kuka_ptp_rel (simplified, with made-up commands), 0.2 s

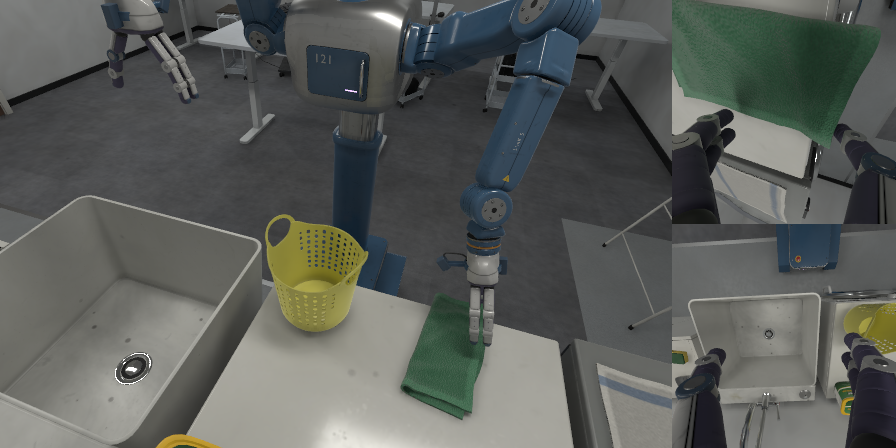R joints 161 0 84 0 -76 -90, 547 -225 392, 0 0 -100, 0 100 0, 126, tips 0 -75 146, 12 74 147, -12 74 147. L joints 129 34 103 -104 -22 67, 562 437 37, 32 24 -92, -95 6 -31, 110, tips 0 64 146, 12 -63 147, -12 -63 146. Torso joints 774. Camera 1067 277 650, -72 -21 -66, -31 95 4

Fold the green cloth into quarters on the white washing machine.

L: PTP_REL {A1 -0.55, A2 -1.05, A3 -1.52, A4 6.06, A5 0.26, A6 -5.47}
L: GRIP(109.7)
